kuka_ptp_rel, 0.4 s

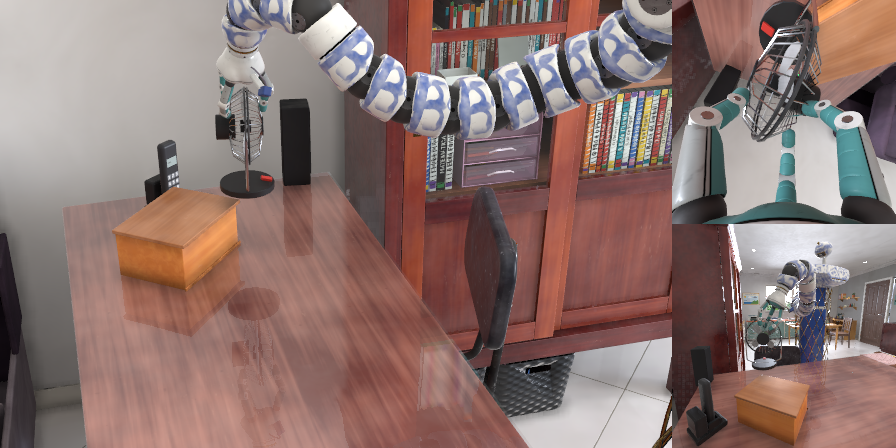R joints 51 21 -24 18 -56 -39 -37, 759 -663 337, 5 -46 -89, 99 -11 12, 59, tips 0 -51 152, 24 19 149, -22 20 149. Torso joints 621. Camera 995 1128 986, -21 -86 -46, -97 24 -1

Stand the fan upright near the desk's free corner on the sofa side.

PTP_REL {A1 -5.20, A2 -2.50, A3 -5.33, A4 2.65, A5 -10.73, A6 1.13, A7 -15.99}
GRIP(44.2)
